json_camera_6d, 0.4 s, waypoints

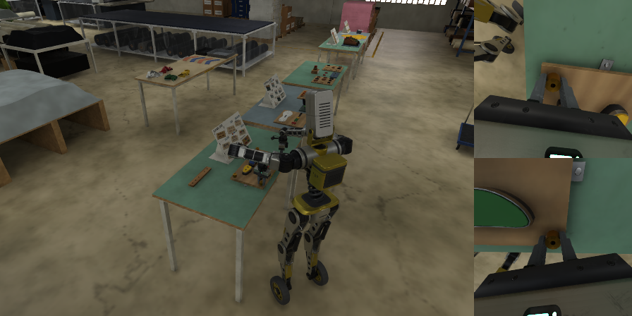R 360 -28 2392, -2 84 54, 21 -53 82, 26. L 173 177 2077, -1 84 54, -85 -30 44, 26. Base. Camera 1313, 1 -84 -54
{"right": {"position": [0.360, -0.028, 2.392], "rotation": [-0.977, -0.129, 0.172, 0.215, -0.527, 0.822], "gripper": 0.026}, "left": {"position": [0.173, 0.177, 2.077], "rotation": [-0.529, 0.454, -0.717, -0.848, -0.298, 0.438], "gripper": 0.026}, "base": [0.000, 0.000, 0.000]}

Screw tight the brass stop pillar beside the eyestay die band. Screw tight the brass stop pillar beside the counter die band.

{"right": {"position": [0.360, -0.028, 2.392], "rotation": [-0.917, -0.228, 0.326, 0.398, -0.494, 0.773], "gripper": 0.000}, "left": {"position": [0.173, 0.177, 2.076], "rotation": [-0.683, 0.378, -0.625, -0.730, -0.382, 0.567], "gripper": 0.000}, "base": [0.000, 0.000, 0.000]}
